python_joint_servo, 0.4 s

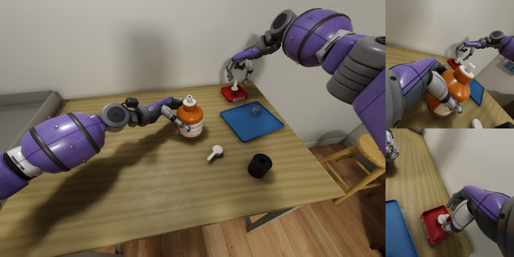R joints 119 41 -88 36 117 -64 -52, 687 -349 85, 0 0 -100, 76 65 0, 43, tips 15 18 125, 24 76 126, 6 76 125, -10 40 65. L joints 93 31 -78 88 116 -23 21, 536 -103 68, -36 -84 -40, -92 40 -1, 79, tips 16 6 125, 22 -87 126, 5 -88 126, -12 -87 122. Torso joints 353. Base. Head -15 48. Camera 183 -20 410, 64 -17 -74, -26 -97 0
right.servo_j([2.085, 0.714, -1.541, 0.628, 2.048, -1.119, -0.915])
right.gripper.move(0.043)
right.move_thumb(0.015, 0.018, 0.125)
right.move_index(0.024, 0.076, 0.126)
right.move_middle(0.006, 0.076, 0.125)
right.move_ring(-0.010, 0.040, 0.065)
left.servo_j([1.626, 0.541, -1.367, 1.541, 2.021, -0.397, 0.370])
left.gripper.move(0.079)
left.move_thumb(0.016, 0.006, 0.125)
left.move_index(0.022, -0.087, 0.126)
left.move_middle(0.005, -0.088, 0.126)
left.move_ring(-0.012, -0.087, 0.122)
torso.move(0.353)
base.move(0.000, 0.000, 0.000)
head.move(-0.261, 0.841)

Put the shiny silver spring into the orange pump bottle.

right.servo_j([2.109, 0.854, -1.548, 0.823, 2.090, -1.184, -0.992])
right.move_ring(-0.010, 0.040, 0.066)
left.servo_j([1.622, 0.538, -1.370, 1.534, 2.022, -0.402, 0.369])
left.gripper.move(0.064)
left.move_thumb(0.015, -0.020, 0.128)
left.move_index(0.020, -0.067, 0.125)
left.move_middle(0.004, -0.078, 0.124)
left.move_ring(-0.012, -0.083, 0.122)
